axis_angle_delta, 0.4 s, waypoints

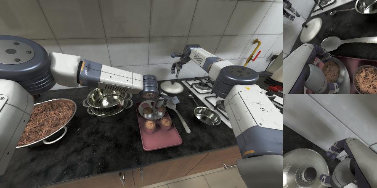R 786 -407 970, -1 0 -100, 100 -3 -1, 48, tips 15 16 124, 24 78 126, 6 79 125, -10 41 66, -21 39 59. L 483 -182 913, 1 0 -100, -66 75 -1, 50, tips 14 -13 124, 24 -77 125, 6 -78 125, -11 -43 56, -22 -42 51. Base. Head -10 37. Camera 136 -15 1299, 79 -14 -60, -17 -98 0

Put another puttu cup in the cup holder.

right position: 0.0 0.0 0.0; thumb: 0.0 0.0 0.0; index: -0.1 0.1 0.0; middle: 0.1 0.0 0.0; ring: 0.0 0.0 0.0; little: 0.1 0.0 -0.1
left position: 0.0 0.0 0.4; gripper: 6.8; thumb: 0.0 1.0 0.0; index: 0.0 -1.1 0.1; middle: 0.0 -1.1 0.0; ring: 0.1 0.2 0.3; little: 0.1 0.2 0.2
